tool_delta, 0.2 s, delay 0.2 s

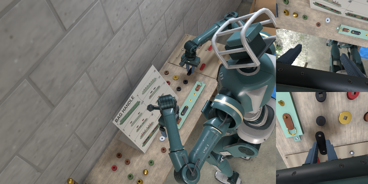R 71 1438 1125, -4 100 -6, -86 -1 51, 23. L -69 1200 620, 0 100 0, 54 0 84, 110. Base. Camera 1493, -16 81 56, 98 19 0

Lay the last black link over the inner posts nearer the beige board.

R580449505500495503477 L500500500 B500500500
